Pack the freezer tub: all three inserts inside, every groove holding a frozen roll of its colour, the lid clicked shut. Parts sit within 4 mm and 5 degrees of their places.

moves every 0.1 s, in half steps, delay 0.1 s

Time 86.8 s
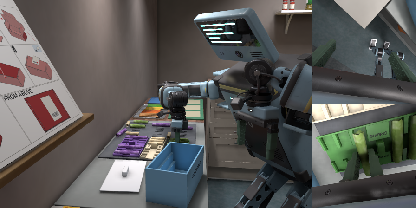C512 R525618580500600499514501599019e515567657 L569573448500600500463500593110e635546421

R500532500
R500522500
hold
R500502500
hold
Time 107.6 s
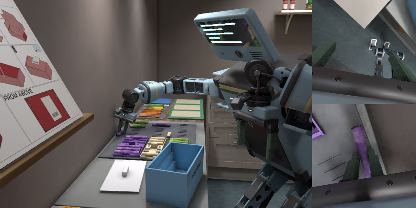C512 R452624651474596507408473528020e535562683 L569573448500600500463500593110e635546421

R507444489500514500500
R514444477500530500500
R527464457500552500500
R536488443500570500500e473492475
R542498434500580502500
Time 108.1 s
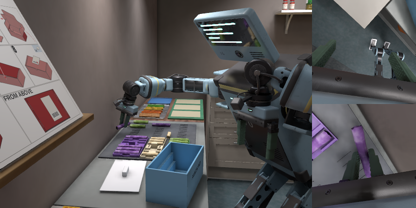C512 R457612645478597514420474554020e533560682 L569573448500600500463500593110e635546421

R545498432500586502500
R547502429500590500500
R550504427500592500500
R547506429500588502500
R538512443500570500500
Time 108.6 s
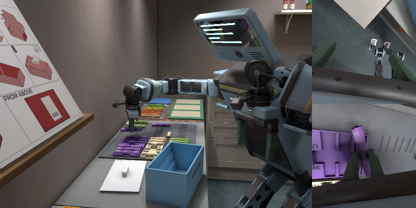C512 R469612626495596526485473595020e524561672 L569573448500600500463500593110e635546421

R526518461500546500500e485506476
R512512482500524500500
R503504495
hold
hold
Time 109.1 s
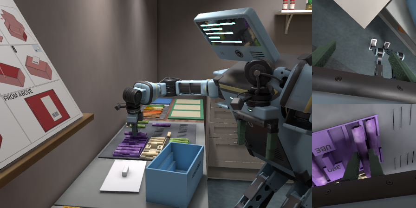C512 R474615618503596527513473595020e519563666 L569573448500600500463500593110e635545421

R498506500498500500500
R499516498
R499528498498500500500
R500534500
R500530500
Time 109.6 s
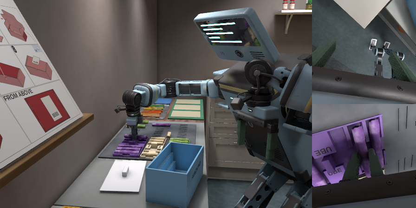C512 R474619618503597526513474596020e519564665 L569573448500600500463500593110e635545421

R500520500
R500510500
hold
hold
hold
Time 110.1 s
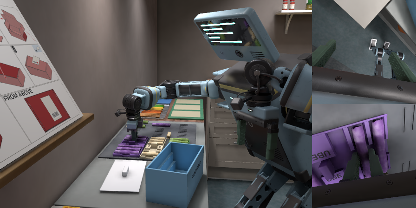C512 R474623618503597526513474596020e520566665 L569573448500600500463500593110e635545421

hold
R500500500500500500505
hold
hold
hold
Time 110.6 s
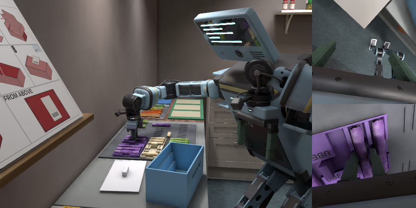C512 R474623618503597526513474596025e520566665 L569573448500600500463500593110e635545421

hold
hold
R500480500
R500460502
R497450514498508500500
R495454530494518501500
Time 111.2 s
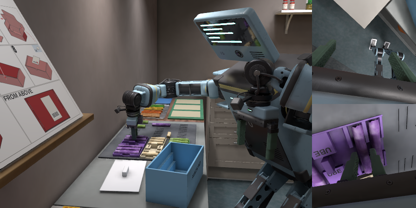C512 R474617618503597525514474596025e520565666 L569573448500600500463500593110e635545421

R490472559487534503500
R486492585482548506500
R482502603482556508500e551486563
R479500608481558512500
R477498608480560514500
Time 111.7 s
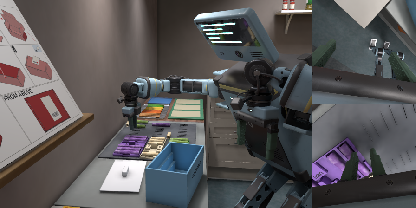C512 R470613639506599510552489585025e528561677 L569574448500600500463500593110e635546421

R476500610482560516500
R476502611486560517500
R476500611489560520500
R480498610491560522500
R486498612493560523500
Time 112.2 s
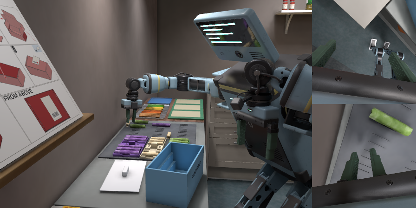C512 R463613669490599495590511543025e543559690 L569573448500600500463500593110e635546421

R480498610495558521500
R471500606497554522500
R473500582500542518500
R481500553502528511500
R490498524
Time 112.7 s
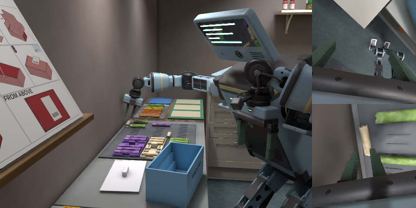C512 R457612696471596501596529496025e551558695 L569573448500600500463500593110e635546421

hold
R500500500500500500500
hold
R500502500
R500510498
R501522496
R500538498498500500500
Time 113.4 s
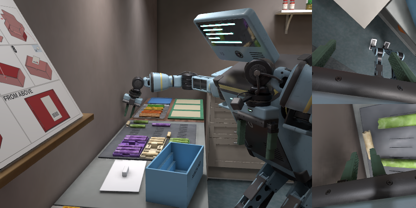C512 R457613698470595502595530493025e551558695 L569573448500600500463500593110e635546421

R500550500
R500542500
R500528498
R500514498
R500504500
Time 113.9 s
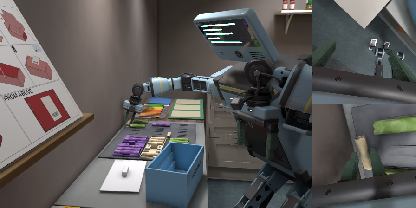C512 R457623697470595501595530493025e550559694 L569573448500600500463500593110e635546421

hold
hold
R500500500500500500495
hold
hold
hold
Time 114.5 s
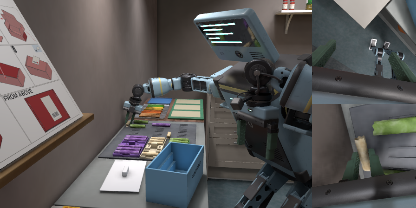C512 R457624697470595501595530493020e550559694 L569573448500600500463500593110e635546421

hold
hold
R500480500
R500460498500498500500
R504446484500494500500
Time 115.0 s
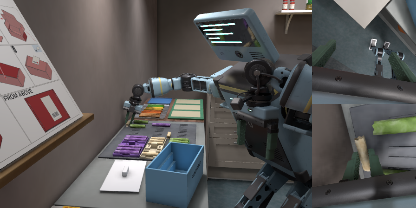C512 R457622697470596501595530493020e550559694 L569573448500600500463500593110e635546421

R510446465500488500500
R520464431500478500500
R530486398500466500500
R537498377500458500500
R541500370498454500500
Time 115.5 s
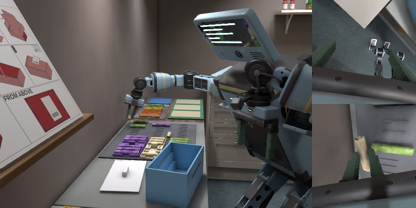C512 R461612683470595496595530509020e554557696 L569573448500600500463500593110e635546421

R542502366498454500500
R540502365498454500500
R540502364498452500500
R542502364500452498500
R544502366500454498500e458510478 Le500500502
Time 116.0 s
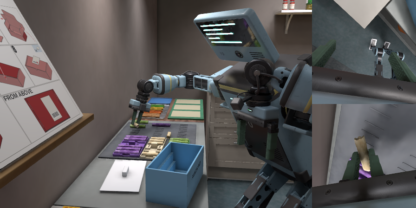C512 R472612647474595484582531548020e553557696 L569573448500600500463500593110e635546421

R541500368498454500500e451510472
R541498368498454500500e445512464
R543502368499454498500e437516454
R541500368498454500500e433516445
R543500368498456500500e431514437
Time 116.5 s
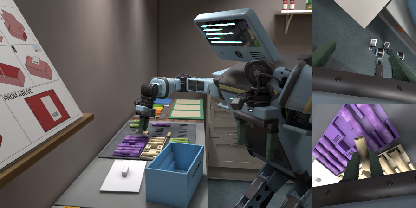C512 R484612610484595475554530579020e539561687 L569573448500600500463500593110e635546420

R542502372500456500500
R538504383500458500500
R529512412498470500500
R519518447498482500500
R508514475
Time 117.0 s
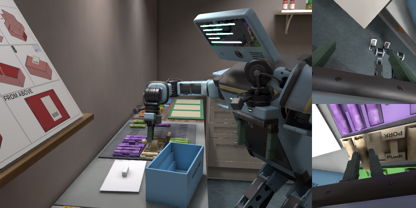C512 R494613579495595471520530593020e522565669 L569574448500600500463500593110e635546420

R502504492500498500500
R500500500
hold
hold
hold
R500506502
